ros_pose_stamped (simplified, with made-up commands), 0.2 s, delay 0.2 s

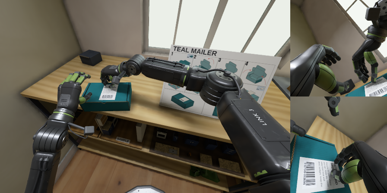R 580 170 952, 17 31 -93, 45 82 36, 15, tips 17 32 125, 21 61 125, 4 61 125, -13 62 122, -27 64 109. L 485 219 1021, 92 -12 -37, -37 5 -93, 60, tips 15 -9 124, 21 -84 125, 4 -84 125, -12 -85 122, -27 -87 109. Base. Camera 104 -2 1320, 72 -3 -70, -4 -100 0
right_pose: {position: {x: 0.5797, y: 0.1696, z: 0.9525}, orientation: {x: 0.243, y: 0.953, z: 0.176, w: 0.044}}
right_gripper: {position: 0.0145}
right_thumb: {thumb_x: 0.0167, thumb_y: 0.0318, thumb_z: 0.1245}
right_index: {index_x: 0.0207, index_y: 0.0614, index_z: 0.1254}
right_middle: {middle_x: 0.0041, middle_y: 0.0613, middle_z: 0.1252}
right_ring: {ring_x: -0.0127, ring_y: 0.0621, ring_z: 0.1218}
right_little: {little_x: -0.0272, little_y: 0.0640, little_z: 0.1091}
left_pose: {position: {x: 0.4849, y: 0.2192, z: 1.0211}, orientation: {x: -0.545, y: 0.623, z: -0.421, w: 0.370}}
left_gripper: {position: 0.0603}
left_thumb: {thumb_x: 0.0153, thumb_y: -0.0089, thumb_z: 0.1245}
left_index: {index_x: 0.0213, index_y: -0.0843, index_z: 0.1253}
left_middle: {middle_x: 0.0039, middle_y: -0.0841, middle_z: 0.1251}
left_ring: {ring_x: -0.0124, ring_y: -0.0847, ring_z: 0.1216}
left_little: {little_x: -0.0275, little_y: -0.0867, little_z: 0.1094}
base: {forward: 0.0000, left: 0.0000, turn_left: 0.000}

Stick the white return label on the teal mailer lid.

right_pose: {position: {x: 0.5502, y: 0.1691, z: 0.9437}, orientation: {x: 0.243, y: 0.953, z: 0.177, w: 0.044}}
right_gripper: {position: 0.0152}
right_thumb: {thumb_x: 0.0157, thumb_y: 0.0308, thumb_z: 0.1245}
right_index: {index_x: 0.0207, index_y: 0.0615, index_z: 0.1255}
right_ring: {ring_x: -0.0127, ring_y: 0.0614, ring_z: 0.1219}
left_pose: {position: {x: 0.4838, y: 0.2190, z: 1.0217}, orientation: {x: -0.544, y: 0.624, z: -0.421, w: 0.371}}
left_thumb: {thumb_x: 0.0154, thumb_y: -0.0086, thumb_z: 0.1240}
left_index: {index_x: 0.0213, index_y: -0.0839, index_z: 0.1252}
left_middle: {middle_x: 0.0040, middle_y: -0.0846, middle_z: 0.1249}
left_ring: {ring_x: -0.0124, ring_y: -0.0848, ring_z: 0.1215}
left_little: {little_x: -0.0279, little_y: -0.0865, little_z: 0.1094}
